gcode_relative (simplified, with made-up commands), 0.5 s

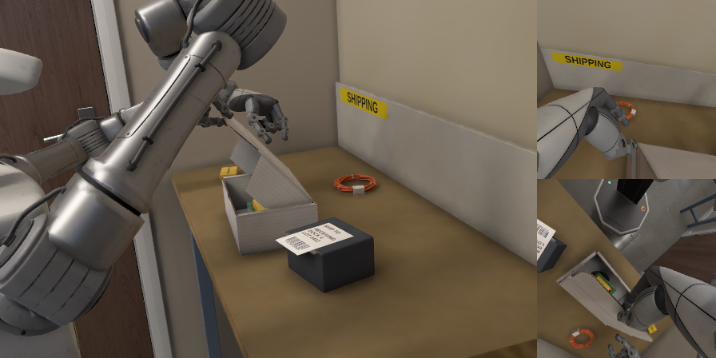R 543 119 250, 84 -2 -54, -52 25 -82, 0, tips 17 41 134, 19 55 135, 7 49 67, -11 47 60. L 725 200 160, -9 -66 -74, -100 7 5, 15, tips 15 -29 134, 16 -73 136, 7 -47 80, -11 -44 71. Base. Camera -45 -881 506, 53 78 -32, 81 -59 -9

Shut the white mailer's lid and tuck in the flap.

T1 G91 G1 X-1.6 Y1.1 Z-1.6 A-1.9 B-4.0 C0.1 S0.5
T2 G91 G1 X6.7 Y-25.0 Z-4.0 A1.0 B0.6 C-6.0 S15.1
